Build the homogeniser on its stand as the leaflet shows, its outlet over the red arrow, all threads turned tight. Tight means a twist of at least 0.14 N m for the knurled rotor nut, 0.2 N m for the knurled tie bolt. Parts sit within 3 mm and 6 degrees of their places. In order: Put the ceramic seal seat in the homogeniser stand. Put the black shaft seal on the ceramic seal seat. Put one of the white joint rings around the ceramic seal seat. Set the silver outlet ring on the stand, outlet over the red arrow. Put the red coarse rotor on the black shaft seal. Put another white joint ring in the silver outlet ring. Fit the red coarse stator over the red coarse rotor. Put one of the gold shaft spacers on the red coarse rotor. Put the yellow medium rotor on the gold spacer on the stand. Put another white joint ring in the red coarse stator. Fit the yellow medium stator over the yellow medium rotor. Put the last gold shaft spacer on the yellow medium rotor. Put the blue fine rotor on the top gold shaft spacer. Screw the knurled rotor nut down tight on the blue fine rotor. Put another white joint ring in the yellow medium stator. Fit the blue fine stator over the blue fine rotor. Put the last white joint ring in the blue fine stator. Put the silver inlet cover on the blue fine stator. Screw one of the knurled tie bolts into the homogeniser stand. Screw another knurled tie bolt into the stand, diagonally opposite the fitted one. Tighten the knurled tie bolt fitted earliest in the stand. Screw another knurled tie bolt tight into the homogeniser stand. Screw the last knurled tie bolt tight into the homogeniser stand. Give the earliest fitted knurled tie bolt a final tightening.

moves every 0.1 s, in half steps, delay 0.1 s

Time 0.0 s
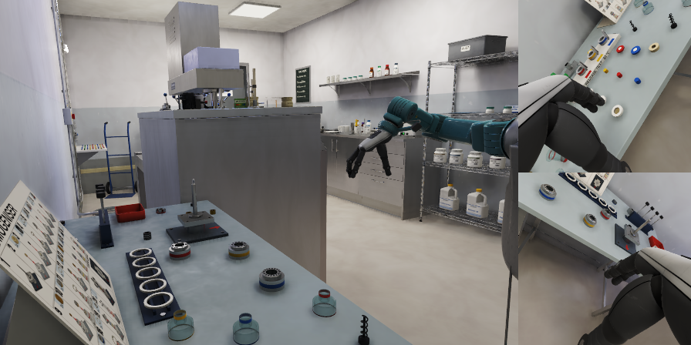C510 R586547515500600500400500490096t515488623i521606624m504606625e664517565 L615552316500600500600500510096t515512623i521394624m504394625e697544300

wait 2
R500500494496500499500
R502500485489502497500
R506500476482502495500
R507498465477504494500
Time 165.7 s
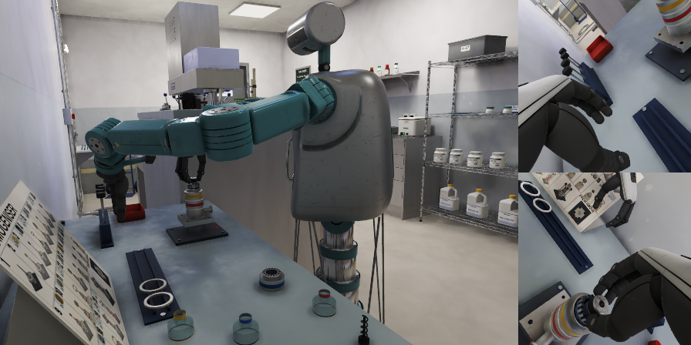C510 R446548520500600501431501428024t514527624i524567625m506566625e497494601 L411557459500600500545500410052t515487625i524420626m507420626e485506411

R498500501498418501500t501500500i500499500
R500500500500416500500t501505500i500495500m500496500
R500500500500418500500
R500502500500418500500i500494500m500495500e491490409
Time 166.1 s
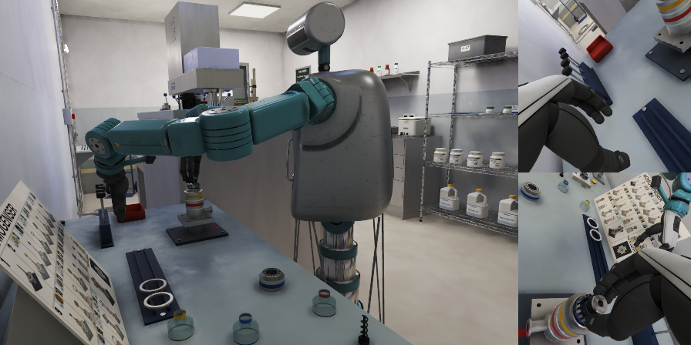C510 R445548520500600500490500400021t515529624i524565626m506564625e496501591 L411557459500600500545500410052t515487625i524420626m507420626e485507411

R500502500500454500500t500499500i500498499m501500500
R498500501502516501500t501511497i499494498m500495498
R499500502502562501500t501523492i498490496m499491496
R501500504501578502500t503531487i497486495m499487494
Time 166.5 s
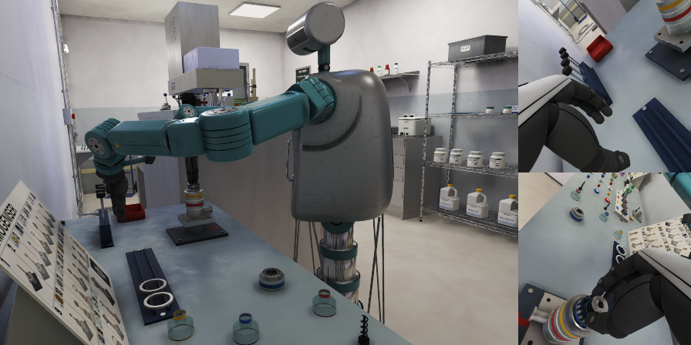C510 R445548520500600501505501400017t515531624i524562625m507562625e496499591 L411557459500600500545500410052t515487625i524420626m507420626e485507411

R501498502498582501500t503528488
R500498500498582501500i497484494m499485493
R500498500498580501500
R500500500500580500500t503526489i498485495m499486494e503484510
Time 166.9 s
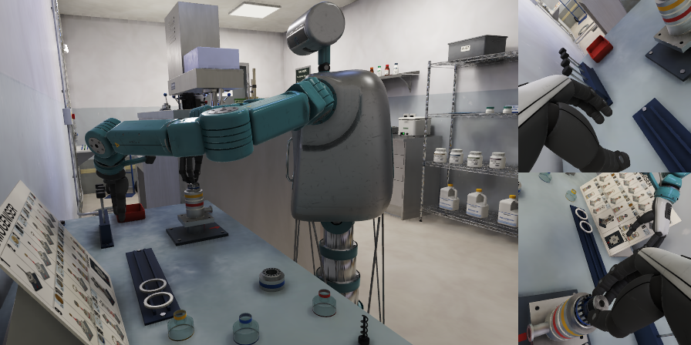C510 R446548520500600501449500414014t515533624i524562625m506562625e497492601 L411557459500600500545500410052t515487625i524420626m507420626e485507411

R500500500500582500500t503525490m500487494e499526496
R498500501500590500500t503524491i498486496e496542478
R498498501500606500500t503523492i497487496m500488495
R498498499500620500500t502514495i498492497m500493497
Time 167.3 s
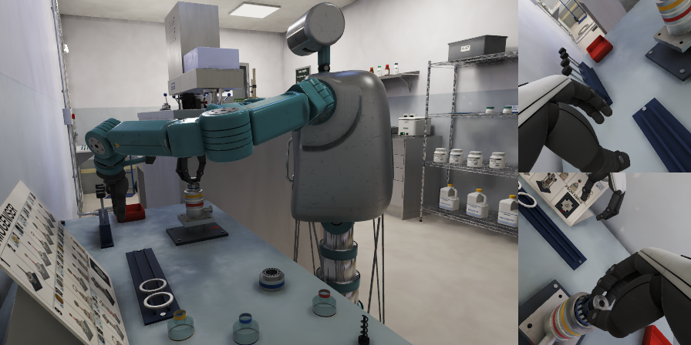C510 R446548520501600500409501459014t515533624i525562626m506562625e496497596 L411557459500600500545500410052t515487625i524420626m507420626e485507411

R498500499501624502500t500503499i500499499m500499499
R498498501501588502500t500500499i500501500m500501500
R500498500501496502500t500500499i500502500m500502500
R501500502500416500500t501500500i500503500m500502500e504494572
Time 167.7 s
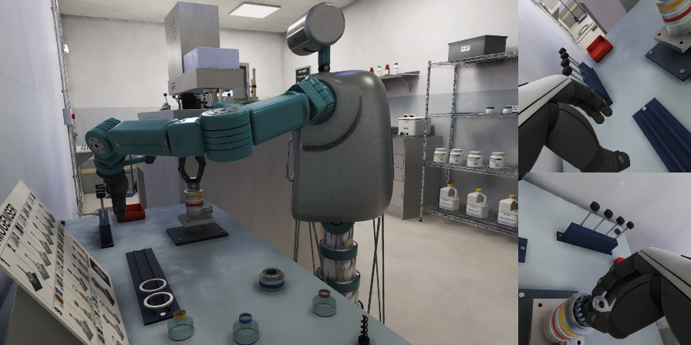C510 R446548520500600500403500526018t514529624i525563625m506563625e495498585 L411557459500600500545500410052t515487625i524420626m507420626e485507411

R501500504499382498500t500499500i500503500m500503500
R501500502500380500500i500503500e512498578
R499500498498394501500m500501500e509480554
R500498500498408501500t500499500e504466528
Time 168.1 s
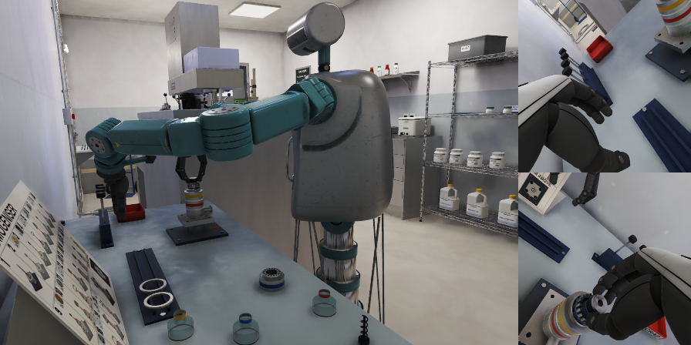C510 R446548520500600501409501459022t515529624i524566625m506566625e496497598 L411557459500600500545500410052t515487625i524420626m507420626e485507411

R498498501498416499500t500499500
R498498501498416499500m500501500
R498500501498416499500m501501500
R498498499498418501500t501503500i499496500m501496500
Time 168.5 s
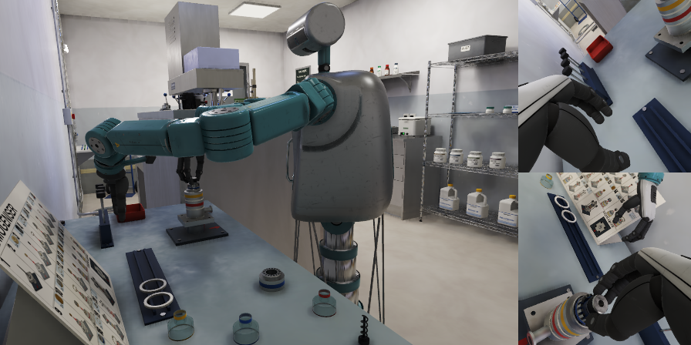C510 R445548520500600501458501409024t515528624i524567625m506566625e497498599 L411557459500600500545500410052t515487625i524420626m507420626e485507411

R499500498500418500500i499495500
R499500498501418502500
R500500500500438500500t500503501i500501500m500501500e497492424
R500500500500496500500t500506499i500496499m500497499e499484496
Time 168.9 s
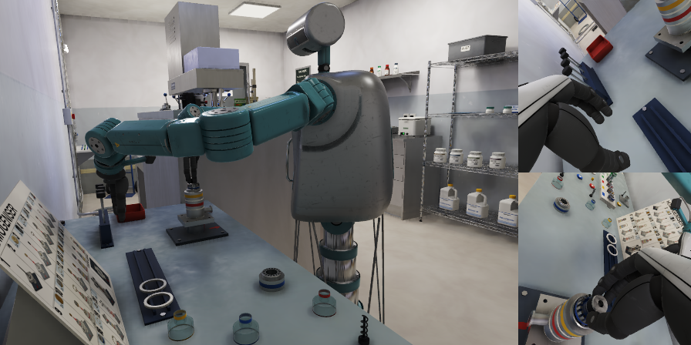C510 R445548520500600500508500400019t515530624i524564626m507563625e495501588 L411557459500600500545500410052t515487625i524420626m507420626e485507411

R501500502501550502500t501518494i499491497m499492497
R501502502501576502500t503529488i498485495m499486494
R500500500498580501500i497485495
R500500500498582501500t504527489i497484495m499485494
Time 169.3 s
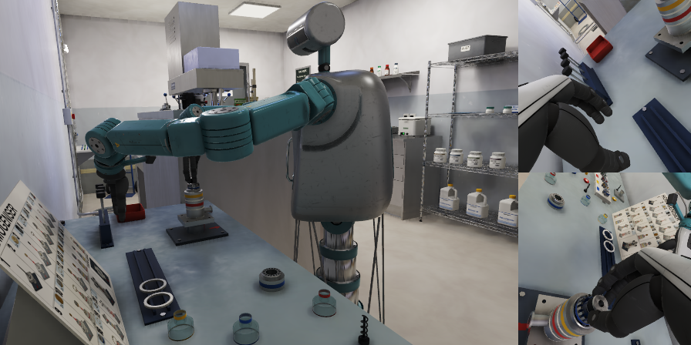C510 R445548520500600501488501401015t514533624i524563625m506562625e496498594 L411557459500600500545500410052t515487625i524420626m507420626e485507411

R500500500498580501500
R500500500499580498500e503466512
R500500500499580498500t504525490i498486495m500488495e499506498
R500502500500582500500t504522491i498488495m501489495e499538488
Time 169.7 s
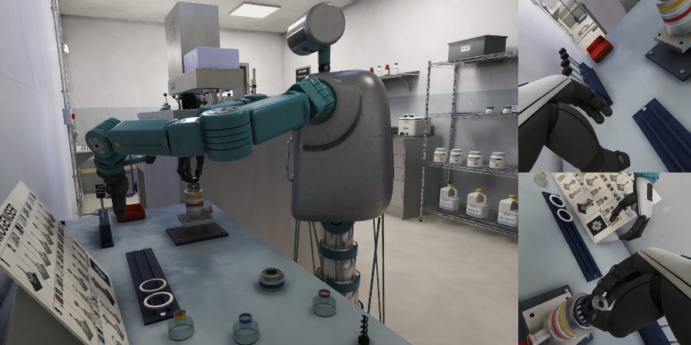C510 R446548520500600500436500423014t514532624i524562625m505561625e497491601 L411557459500600500545500410052t515487625i524420626m507420626e485507411

R500500500500596500500t503521492i498488496m501490496
R499500498500610500500t503517494i498491497m500492497
R499500498500620500500t501508498i499496499m499496499
R498500499500618500500t500501500i500501500m499500500
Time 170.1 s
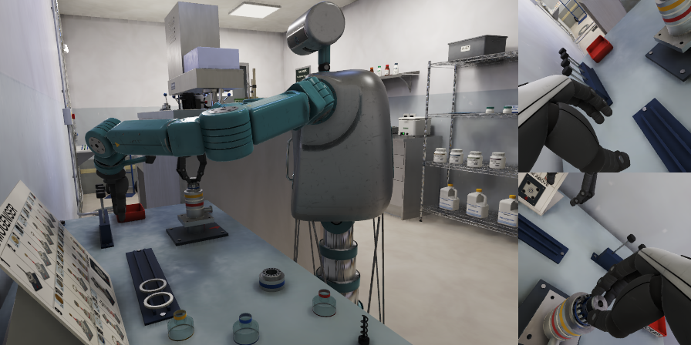C510 R446548520500600500400500491015t515531624i525562625m506561625e495495589 L411557459500600500545500410052t515487625i524420626m507420626e485507411

R498500501500546500500t500499500m499501500
R500500500502450499500i500502500m500502500
R501502504502392499500t501499499i500503500m500502499e507496590
R501502504500378500500t500498499i500504500m500504499
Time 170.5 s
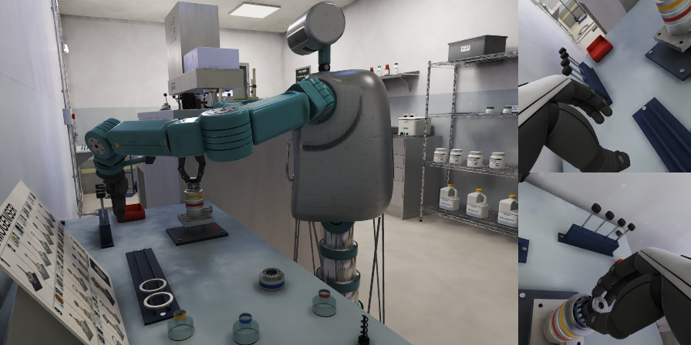C510 R445548520500600500401500510019t514529624i525563625m505563625e495496587 L411557459500600500545500410052t515487625i524420626m507420626e485507411

R500500500498388501500m500503500e510490566
R499498498498402499500e507470538
R498496501498412499500t500499501e502476516
R498496501498416501500i499500500m501500500
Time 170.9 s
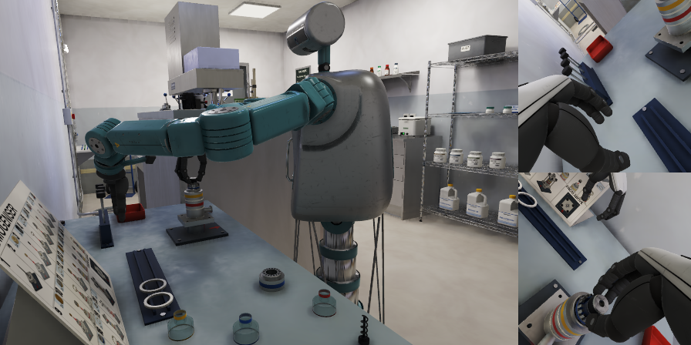C510 R446549520500600501423501437024t514527623i525567625m505566625e497493600 L411557459500600500545500410052t515487625i524420626m507420626e485507411

R498500501498418501500
R498500499499418498500t501501500i499499500m501499500
R498500499500418500500t501505500i500495500m500496500
R499500498500418500500
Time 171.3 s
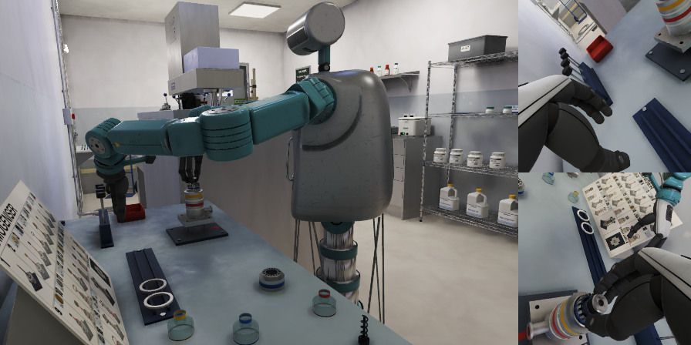C510 R445548520500600501471501404025t515527624i524567625m506566625e497498597 L411557459500600500545500410052t515487625i524420626m507420626e485507411

R500500500500420500500t500505500i500495500m500496500
R500500500500464500500t500502500i500501500m500501500
R500500500501528502500t500508498i499495499m500496499e501494539
R501500502501568502500t502520493i498491497m500492496e504482586
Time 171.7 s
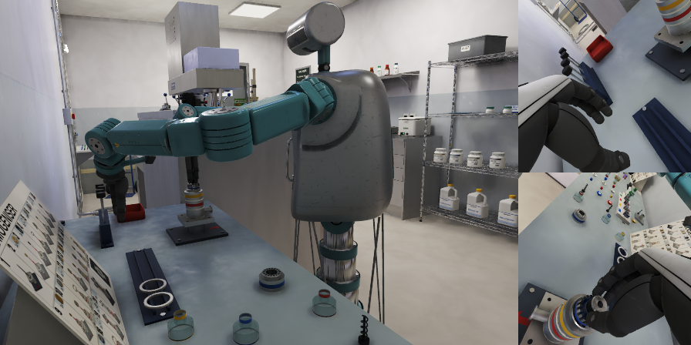C510 R445548520500600500515500401019t515530625i524564626m506563625e495500587 L411557459500600500545500410052t515487625i524420626m507420626e485507411

R502500501500580500500t503529488i497485495m499487494
R502500499500580500500i498485494m499487494
R502500499498580501500i498483494m499486494
R500500500498580501500t505527489e503458518
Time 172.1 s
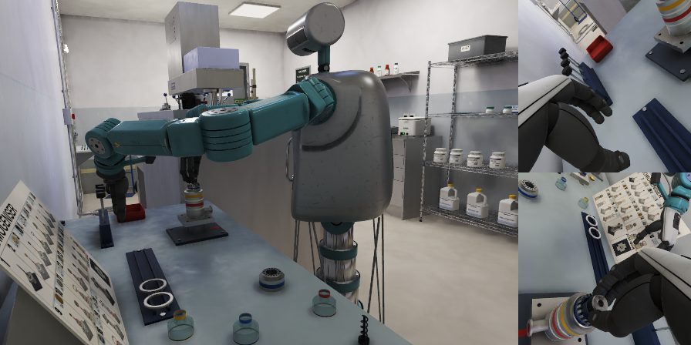C510 R445548520500600501460501408014t513533624i524563625m506562624e497493600 L411557459500600500545500410052t515487625i524420626m507420626e485507411

R500500500498580501500i497485495e502486506
R499500498500580500500t505526490m500487495e501524496
R499500498499588498500t505523491i496487496m500489496e495538476
R499500498499604498500t505522492m500490496
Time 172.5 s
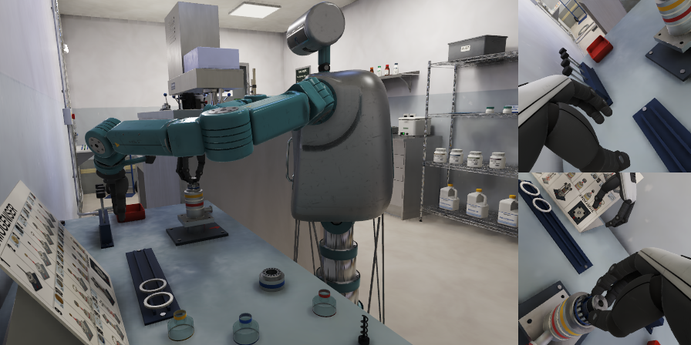C510 R446548520500600500417500445014t514533624i525562625m505561625e497494599 L411557459500600500545500410052t515487625i524420626m507420626e485507411

R499500498500616500500t503514496i498492498m500494498
R499500498501622502500t500503499i501498499m500499499
R498500499501588502500t499500500i501500500m500501500
R498500499500498500500t500500499i501501500m500502500e500496500
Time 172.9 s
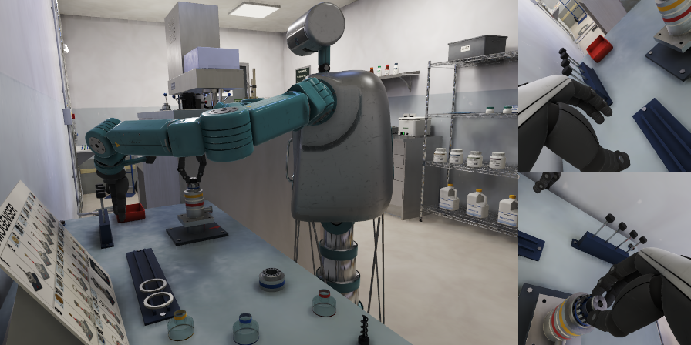C510 R446548520500600500401500513016t514531624i525563626m505561625e495496587 L411557459500600500545500410052t515487625i524420626m507420626e485507411

R500500500501418498500t501500500i500503500m500502500e505492567
R501500504501384498500t502499500i500503500m500503500
R501502504500384500500t501498500i500503500m500503500e512504578
R498502501498396501500m500502500e509498554
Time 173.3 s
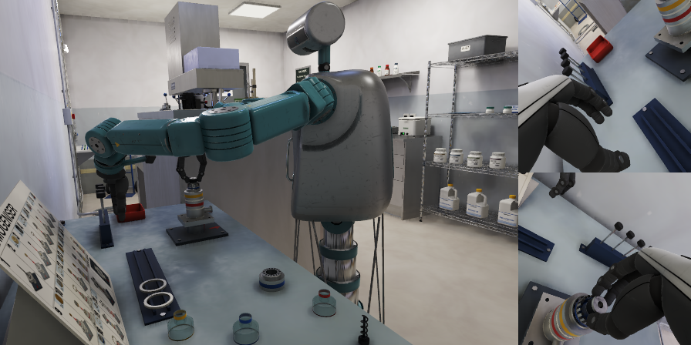C510 R446548520500600501402500479021t514529624i525565625m505564625e496495594 L411557459500600500545500410052t515487625i524420626m507420626e485506411

R498498501498406499500
R498496501498426499500i499500500m501501500
R498498501498458501500
Rt501500500i499500500
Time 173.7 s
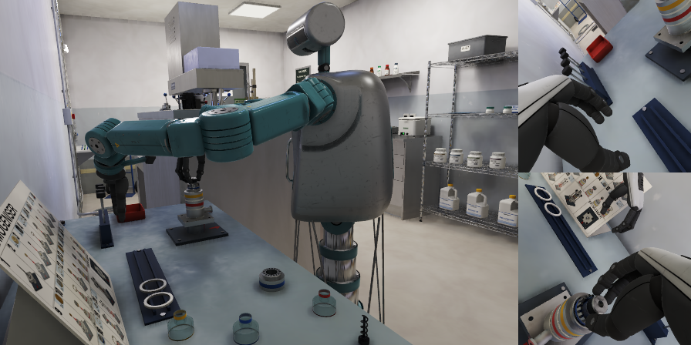C510 R446548520500600500439500421024t514527624i525567626m506566625e497497601 L411557459500600500545500410052t515487625i524420626m507420626e485507411

Ri499500500
hold
R500500500499498498500
R500500500500472500500
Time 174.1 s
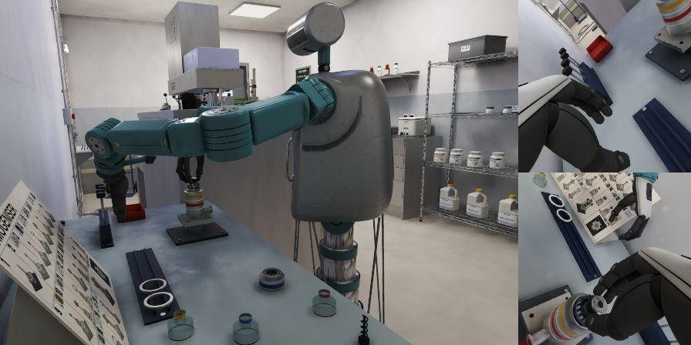C510 R445548520500600500441500419024t515527624i524567626m506567625e497497601 L411557459500600500545500410052t515487625i524420626m507420626e485507411

R500500500500440500500
R498500501500422500500t500502500i500497500m500498500
R498500501500416500500t500504500i500494500m500496500
R500502500500416500500t500504500m500496500e490502422
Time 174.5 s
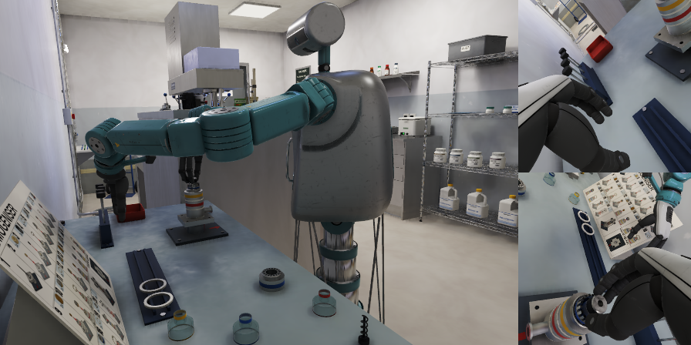C510 R445548520500600500480500402022t515528624i524566626m506566625e496502594 L411557459500600500545500410052t515487625i524420626m507420626e485507411

R500502500500422500500t500504500i500499499m500496500
R498500501501472502500t500501500i500497499m500499500e496482466
R500500500502534501500t501513496i499491497m500494497
R501500504502570501500t502524491i498487496m500491495
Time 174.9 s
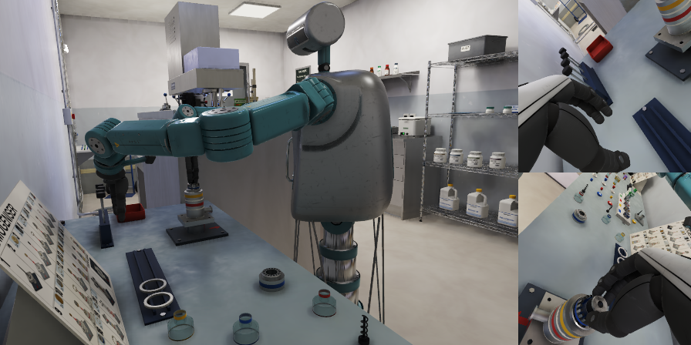C510 R445548520500600500518499402018t515530625i524564625m506563625e495500584 L411557459500600500545500410052t515487625i524420626m507420626e485507411

R501500502498580501500t503528489i497485495m499488495
R500500500498584501500t504527488i497484494m499487494
R500498500498584501500
R500500500500584500500t504526489i497485495e504480520
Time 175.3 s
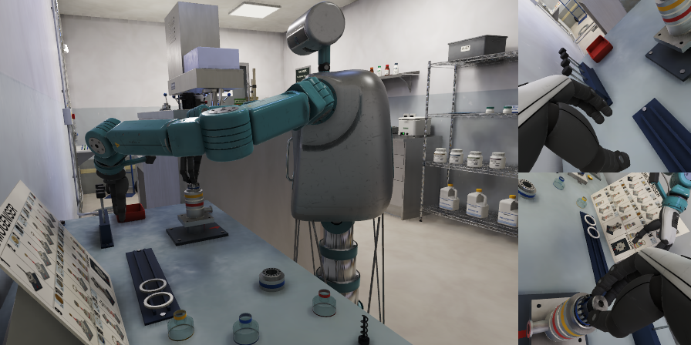C510 R446548520500600501457501410014t514533624i525562625m506562624e497494600 L411557459500600500545500410052t515487625i524420626m507420626e485507411

R500500500500584500500m500488495e501518504
R500500500498586501500t504525490i497486495m500489495e498548486
R500500500498600501500t504524491
R499500498500614500500t504520493i497489496m499491496
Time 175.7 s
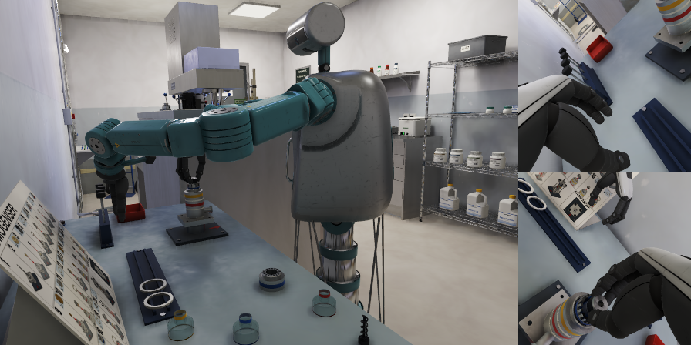C510 R446548520500600500413500450014t514532624i525562625m507562625e497499598 L411557459500600500545500410052t515487625i524420626m507420626e485507411

R498500499500622500500t501508498i498495499m499496499
R498498499500620500500t500500499i500501500m500501500
R498498501502546499500t500500499
R500500500502450499500t500500499i500502500m501502500
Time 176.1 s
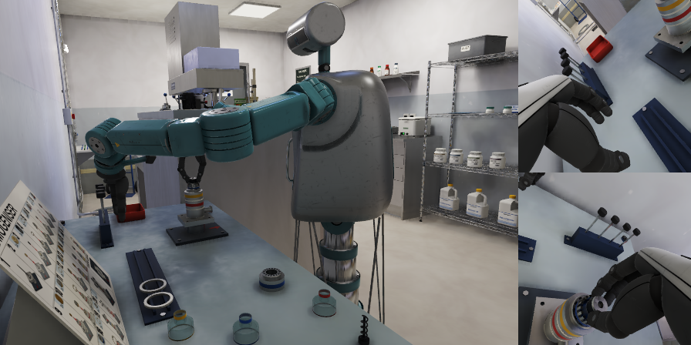C510 R446548520500600499403500523017t514530624i525562625m506562625e495500584 L411557459500600500545500410052t515487625i524420626m507420626e485507411

R501500504500392500500t501499500i500503500m500502500e507498590
R501500504500378500500t500499500i500504500m500503500
R500500500500386500500t500499500e510488566
R499502498498400501500m500501500e505472540
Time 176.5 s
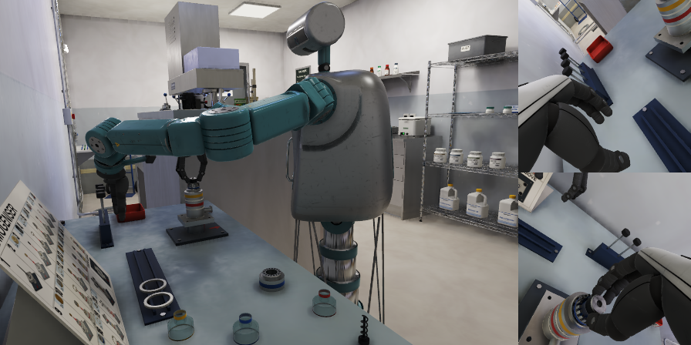C510 R446548520500600501409501458022t514528624i525566625m507566625e497499599 L411557459500600500545500410052t515487625i524420626m507420626e485507411

R498500501498410499500e504474520
R498498501498414499500t501499501i499500500
R498498501498414499500
R499500498498414499500t501501501i499497500m500498501
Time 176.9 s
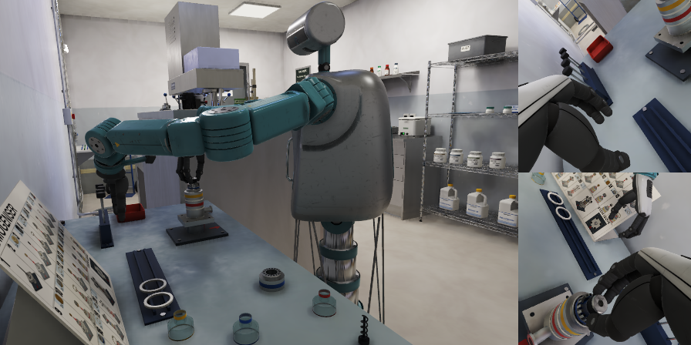C510 R446548520500600501446501416024t514528624i525567625m507566625e497497601 L411557459500600500545500410052t515487625i524420626m507420626e485506411

R498500499500416500500t501505500i500495500m500496500
R498500501500418500500i500495500m500495500e490500422
R500500500500426500500t500505500i499500500m500495500
R500498500501478502500t500504499i499497499m500498499e497486476
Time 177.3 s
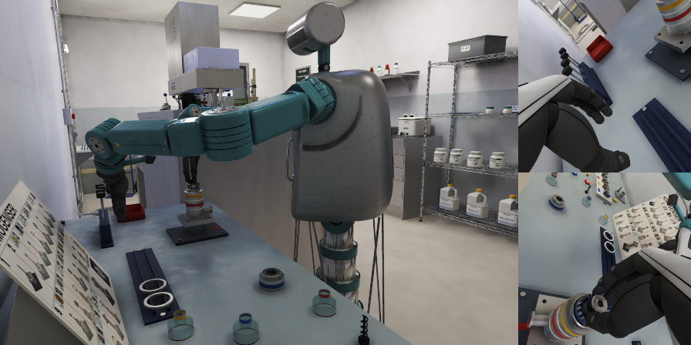C510 R445548520501600500503500400019t515530624i524564626m507564625e496501589 L411557459500600500545500410052t515487625i524420626m507420626e485507411

R500500500501538502500t501515495i499491497m499493497
R503500503501572502500t503527490i498486496m499490495
R501500502498580501500t503527489i498486495m499489494
R500500500498580501500i497486495m500487494
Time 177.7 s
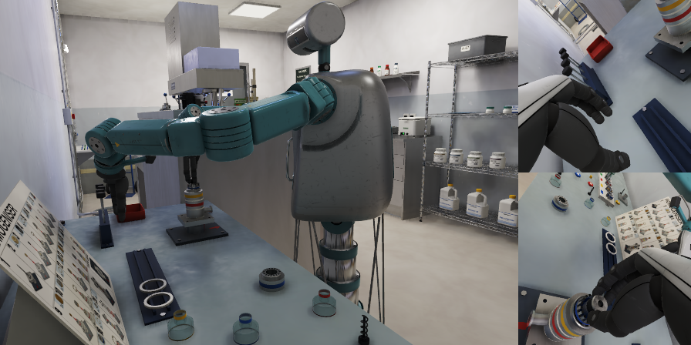C510 R445548520500600501484501401015t514533624i524563625m506562625e496498596 L411557459500600500545500410052t515487625i524420626m507420626e485507411

R500498500500580500500t504525490
R500500500500582500500m500488495e503474518
R502500499500584500500t504524491m499488495e501512504
R500500500498586501500i498487496m499489495e499544488
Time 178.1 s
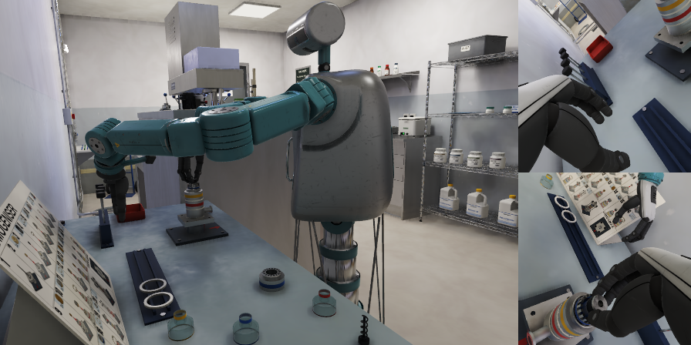C510 R446548520500600501433500426015t514532624i524563625m507562625e497494601 L411557459500600500545500410052t515487625i524420626m507420626e485507411

R499500498498600501500t504522491e496540464
R499500498500614500500t504519493i499490497m500491496
R498500499500624500500t501508498i499496499m500496499
R498500499500620500500t499500500i499500500m500501500e494502398
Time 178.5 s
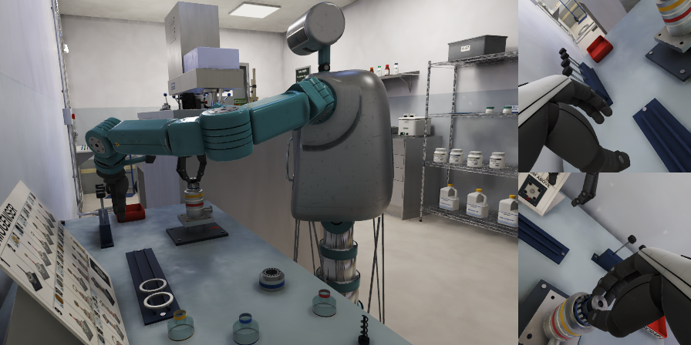C510 R446548520500600500402500479015t514532624i524562625m506562625e496499594 L411557459500600500545500410052t515487625i524420626m507420626e485506411

R498498501500546500500t500499500i499502500
R500500500502450499500i500503500m500502500
R501500504502392499500t501499500i500503500m500502500e507496590
R501500504500378500500t500499500i500503500m500503500
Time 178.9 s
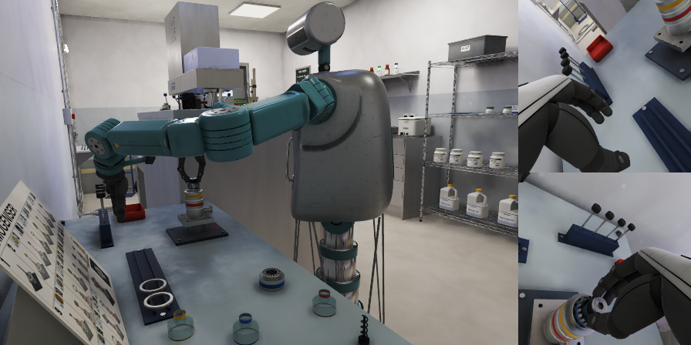C510 R445548520500600500401500510020t514529624i523564625m506563625e495500587 L411557459500600500545500410052t515487625i524420626m507420626e485507411

R500500500500386500500i500501500e510488566
R499500498498400499500m500501500e505466540
R498498501498410499500t501498500e501472518
R496498501498414499500t501499500
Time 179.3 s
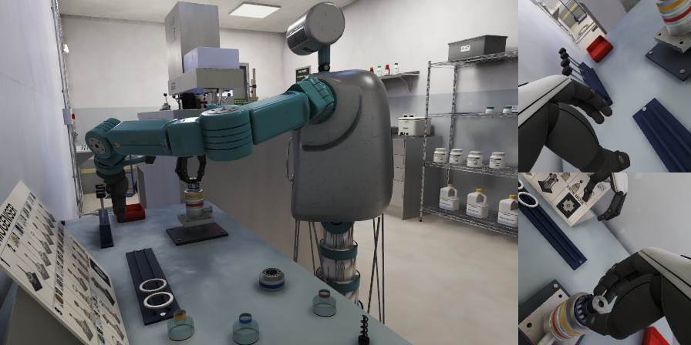C510 R446548520500600501423501436023t514528624i524566625m506566625e497496600 L411557459500600500545500410052t515487625i524420626m507420626e485507411

R498498501498414501500i500501500
R499500498498416501500t501504500i500497500m500498500
R499500498500416500500t501506500i500495500m500495500
R498502501500418500500i500495500e490502420
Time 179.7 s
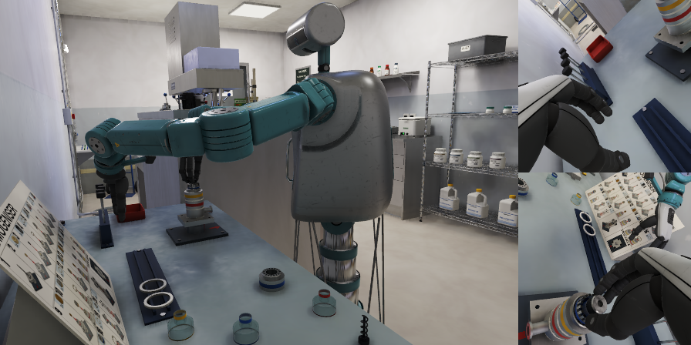C510 R445548520500600500474500403023t515528624i524566625m506566625e497500597 L411557459500600500545500410052t515487625i524420626m507420626e485507411

R500500500500426500500t500502500i500499500m500498500
R500500500501478502500t500510497i499494498m500497498e494486473
R500502500502538499500t501521492i498489496m499492496
R501500502500572500500t502528489i498487495m499489495
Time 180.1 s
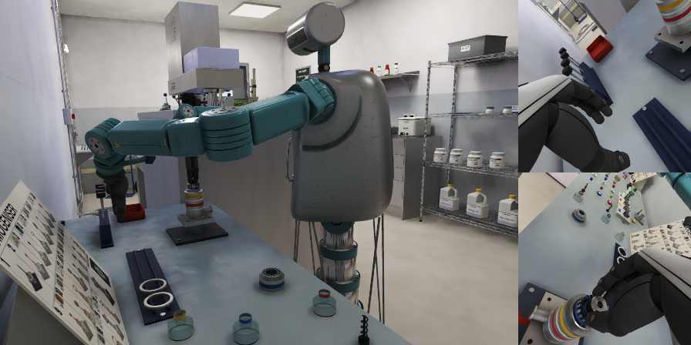C510 R445548520500600500512500401017t515531625i524563625m506562625e495499588 L411557459500600500545500410052t515487625i524420626m507420626e485507411

R501500502498580501500
R500498500499580502500t504527489i498486495m500488495
R500498500500580500500
R500500500499580498500e502476514
